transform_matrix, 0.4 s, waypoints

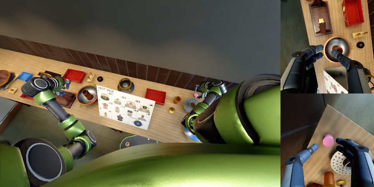R 397 -606 49, 0 1 -100, -99 -13 0, 46, tips 0 -32 145, 12 31 147, -12 31 147. L 539 409 270, 23 25 -94, 74 -68 0, 21, tips 0 19 145, 12 -18 147, -12 -18 147. Base. Camera 94 -14 907, 43 -10 -90, -22 -98 0
right matrix: 0.131 -0.991 -0.002 0.397 -0.991 -0.131 0.006 -0.606 -0.006 0.001 -1.000 0.049; gripper: 0.046; thumb: 0.000 -0.032 0.145; index: 0.012 0.031 0.147; middle: -0.012 0.031 0.147
left matrix: 0.635 0.737 0.233 0.539 0.692 -0.676 0.252 0.409 0.343 0.002 -0.939 0.270; gripper: 0.021; thumb: 0.000 0.019 0.145; index: 0.012 -0.018 0.147; middle: -0.012 -0.018 0.147
base: 0.000 0.000 0.000

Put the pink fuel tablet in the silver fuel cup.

right matrix: 0.131 -0.991 -0.005 0.396 -0.991 -0.131 -0.002 -0.606 0.001 0.005 -1.000 0.025
left matrix: 0.635 0.737 0.233 0.539 0.692 -0.676 0.251 0.409 0.343 0.002 -0.939 0.270; thumb: 0.000 0.019 0.146
